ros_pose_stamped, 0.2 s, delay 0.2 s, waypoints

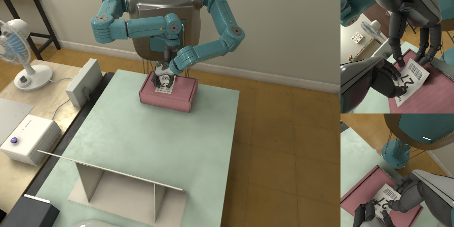R 432 -24 121, 60 -24 -76, -71 28 -65, 33, tips 15 24 124, 21 70 125, 4 74 124. L 493 -48 90, -2 -4 -100, 38 92 -4, 29, tips 15 -25 125, 21 -70 125, 4 -69 125. Base. Camera 1286 -83 850, -63 5 -78, 11 99 -3
right_pose: {position: {x: 0.4324, y: -0.0242, z: 0.1205}, orientation: {x: -0.528, y: 0.776, z: -0.286, w: 0.194}}
right_gripper: {position: 0.0331}
right_thumb: {thumb_x: 0.0151, thumb_y: 0.0238, thumb_z: 0.1241}
right_index: {index_x: 0.0210, index_y: 0.0700, index_z: 0.1253}
right_middle: {middle_x: 0.0043, middle_y: 0.0737, middle_z: 0.1239}
left_pose: {position: {x: 0.4929, y: -0.0483, z: 0.0903}, orientation: {x: -0.194, y: -0.981, z: 0.019, w: 0.004}}
left_gripper: {position: 0.0293}
left_thumb: {thumb_x: 0.0153, thumb_y: -0.0251, thumb_z: 0.1246}
left_index: {index_x: 0.0212, index_y: -0.0695, index_z: 0.1255}
left_middle: {middle_x: 0.0040, middle_y: -0.0692, middle_z: 0.1252}
base: {forward: 0.0000, left: 0.0000, turn_left: 0.000}

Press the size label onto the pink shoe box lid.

right_pose: {position: {x: 0.4160, y: -0.0173, z: 0.1220}, orientation: {x: -0.528, y: 0.776, z: -0.285, w: 0.194}}
right_gripper: {position: 0.0327}
right_thumb: {thumb_x: 0.0152, thumb_y: 0.0227, thumb_z: 0.1241}
right_index: {index_x: 0.0210, index_y: 0.0707, index_z: 0.1252}
right_middle: {middle_x: 0.0043, middle_y: 0.0717, middle_z: 0.1248}
left_pose: {position: {x: 0.4931, y: -0.0480, z: 0.0862}, orientation: {x: -0.190, y: -0.982, z: 0.021, w: 0.005}}
left_gripper: {position: 0.0304}
left_thumb: {thumb_x: 0.0149, thumb_y: -0.0238, thumb_z: 0.1244}
left_index: {index_x: 0.0212, index_y: -0.0689, index_z: 0.1257}
left_middle: {middle_x: 0.0039, middle_y: -0.0698, middle_z: 0.1258}
base: {forward: 0.0002, left: 0.0000, turn_left: 0.000}
